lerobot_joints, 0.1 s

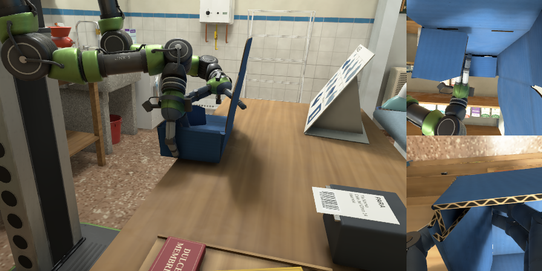R joints -26 5 91 -41 -106 -72, 481 -114 888, 10 -1 -99, -3 100 -1, 33, tips 0 -23 144, 12 28 145, -12 27 146. L joints 18 1 83 73 -65 163, 510 132 937, -2 -91 -42, 100 -3 2, 126, tips 0 103 127, 12 -102 129, -12 -102 129. Torso joints 740. Base. Camera 715 -779 1206, -23 90 -37, 97 25 3
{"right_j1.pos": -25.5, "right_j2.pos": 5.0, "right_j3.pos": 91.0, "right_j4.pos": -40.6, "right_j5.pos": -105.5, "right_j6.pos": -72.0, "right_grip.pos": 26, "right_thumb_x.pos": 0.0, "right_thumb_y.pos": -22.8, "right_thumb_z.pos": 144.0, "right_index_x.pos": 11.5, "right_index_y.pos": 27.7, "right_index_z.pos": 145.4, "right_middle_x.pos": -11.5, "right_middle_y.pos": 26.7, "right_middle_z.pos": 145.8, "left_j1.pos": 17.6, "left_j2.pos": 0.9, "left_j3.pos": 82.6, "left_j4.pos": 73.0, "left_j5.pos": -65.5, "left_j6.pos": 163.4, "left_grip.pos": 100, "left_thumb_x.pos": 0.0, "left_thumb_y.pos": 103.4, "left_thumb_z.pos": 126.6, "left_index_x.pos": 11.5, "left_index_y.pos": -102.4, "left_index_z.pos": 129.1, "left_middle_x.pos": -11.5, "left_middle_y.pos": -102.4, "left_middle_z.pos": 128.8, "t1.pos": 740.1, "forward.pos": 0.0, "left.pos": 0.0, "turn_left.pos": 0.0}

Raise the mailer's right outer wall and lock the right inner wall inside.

{"right_j1.pos": -25.5, "right_j2.pos": 4.7, "right_j3.pos": 91.5, "right_j4.pos": -40.5, "right_j5.pos": -105.6, "right_j6.pos": -72.1, "right_grip.pos": 15, "right_thumb_x.pos": 0.0, "right_thumb_y.pos": -1.5, "right_thumb_z.pos": 136.1, "right_index_x.pos": 11.5, "right_index_y.pos": 9.5, "right_index_z.pos": 139.8, "right_middle_x.pos": -11.5, "right_middle_y.pos": 8.0, "right_middle_z.pos": 139.7, "left_j1.pos": 17.6, "left_j2.pos": 0.9, "left_j3.pos": 82.6, "left_j4.pos": 73.0, "left_j5.pos": -65.5, "left_j6.pos": 163.4, "left_grip.pos": 100, "left_thumb_x.pos": 0.0, "left_thumb_y.pos": 103.5, "left_thumb_z.pos": 126.3, "left_index_x.pos": 11.5, "left_index_y.pos": -102.0, "left_index_z.pos": 129.3, "left_middle_x.pos": -11.5, "left_middle_y.pos": -102.0, "left_middle_z.pos": 129.2, "t1.pos": 740.1, "forward.pos": 0.0, "left.pos": -0.1, "turn_left.pos": 0.0}
